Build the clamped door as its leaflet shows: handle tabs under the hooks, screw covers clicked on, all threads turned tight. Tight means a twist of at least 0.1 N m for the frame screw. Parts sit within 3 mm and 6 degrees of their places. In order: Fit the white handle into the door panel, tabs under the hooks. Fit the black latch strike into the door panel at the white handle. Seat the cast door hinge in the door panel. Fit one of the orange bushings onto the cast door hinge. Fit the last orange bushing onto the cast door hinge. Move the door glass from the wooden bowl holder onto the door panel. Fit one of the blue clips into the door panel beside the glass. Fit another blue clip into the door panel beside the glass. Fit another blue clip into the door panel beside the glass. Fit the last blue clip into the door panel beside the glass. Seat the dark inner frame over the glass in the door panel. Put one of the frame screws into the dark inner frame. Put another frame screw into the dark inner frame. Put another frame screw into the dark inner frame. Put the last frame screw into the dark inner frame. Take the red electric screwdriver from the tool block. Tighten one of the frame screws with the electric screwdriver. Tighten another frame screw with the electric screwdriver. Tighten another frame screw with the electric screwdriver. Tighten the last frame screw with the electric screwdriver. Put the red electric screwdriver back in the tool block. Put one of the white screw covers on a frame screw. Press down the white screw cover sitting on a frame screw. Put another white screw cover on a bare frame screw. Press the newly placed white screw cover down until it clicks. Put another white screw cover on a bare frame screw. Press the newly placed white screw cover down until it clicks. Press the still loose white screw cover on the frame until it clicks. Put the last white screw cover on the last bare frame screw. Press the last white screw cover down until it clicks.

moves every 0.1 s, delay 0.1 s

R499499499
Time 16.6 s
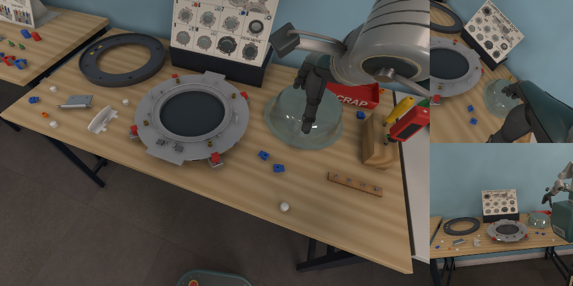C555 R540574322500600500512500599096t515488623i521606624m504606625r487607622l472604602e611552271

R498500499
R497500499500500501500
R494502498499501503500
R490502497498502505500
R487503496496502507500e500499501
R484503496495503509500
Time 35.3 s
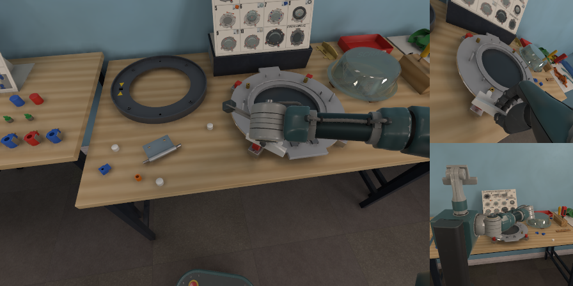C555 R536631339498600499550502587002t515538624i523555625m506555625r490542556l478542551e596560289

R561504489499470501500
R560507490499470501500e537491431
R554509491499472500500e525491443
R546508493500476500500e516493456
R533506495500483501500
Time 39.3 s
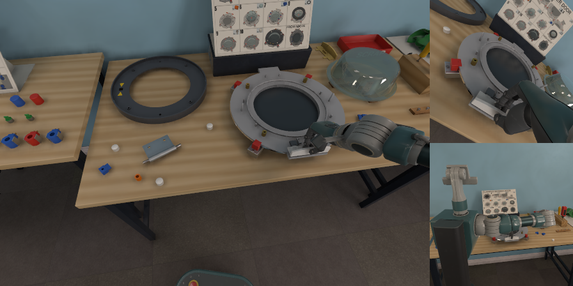C555 R571640340498600499484501599002t515537624i523554625m506554624r490543556l478542551e619555255

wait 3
Rt501511497i499496498m500497499
R499499499t500502500i500499500m500499500
Rt500499500i500501500m500501500
R499498498t500499500i500501500m500502500
Rt500498499i500502499m500502499
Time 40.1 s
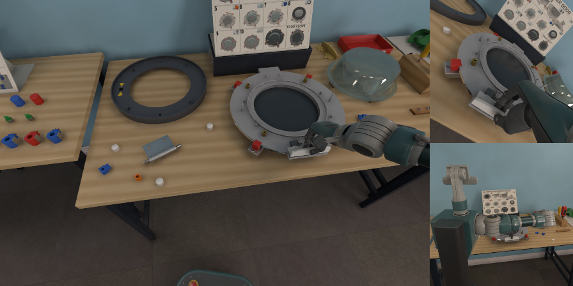C555 R571640340498600499484501599004t515535625i523555625m506555625r490543556l478542551e619555254

R499499497t500498500i500503500m500503500
Rt500494500i500508500m500507500r500499502l500499502
Rr500497504l500499503
Rt500497500r500498506l500498504
Rr500499504l501498505
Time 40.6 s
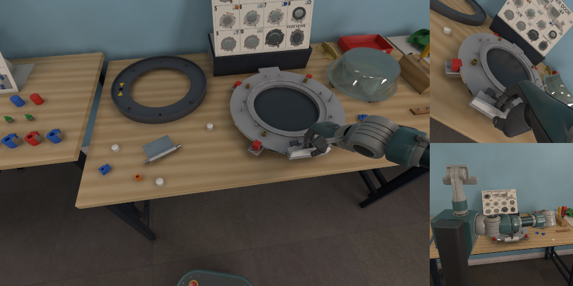C555 R571639340498600499484501599016t515530624i523562625m506562625r490542558l478541552e619555253

R499499499m500501500l501499503
R499497499r500500502l500500503
R499493499r500500502l500500502
R499486499r500500502
R498479499r500500502l501500501
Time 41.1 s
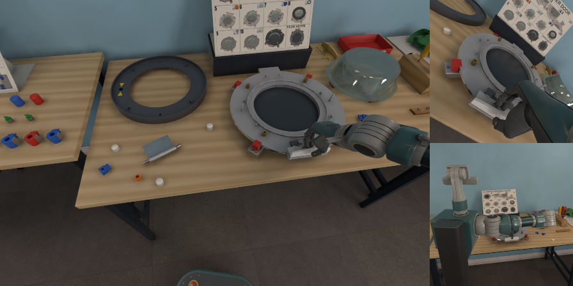C555 R571638339498600499484501599019t515530624i523564625m507564625r490540563l478540558e619555253

R498469500r500500502l501500501
R498461499
R498458499
R498461499
R499470499e501490494
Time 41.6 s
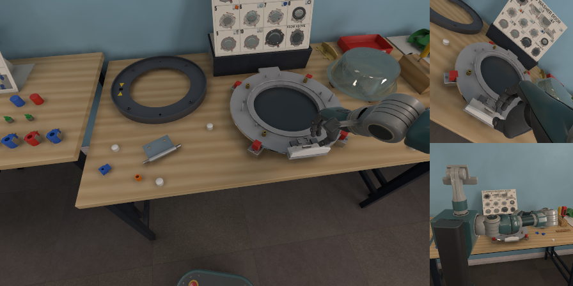C555 R571622340498600499484501599019t515530624i523564625m507564625r490540566l479540559e620551249

R498480499500500501500
R498491499
hold
hold
Ri500501500
R499499499t500495501i500507502m499497498
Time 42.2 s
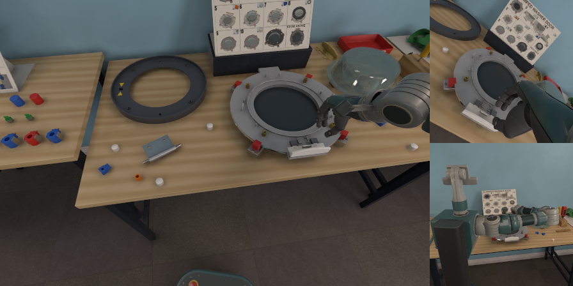C555 R571613339498600499484501599019t515530624i523564625m507564625r490541566l479540559e621548247

Rt500483502i498520503m499485486
Rt500469501i497533501m499480469
Rt500465498i495530498m500486460
Rt501474497i495522496m500494465
Rt501485497i495511496m501500481
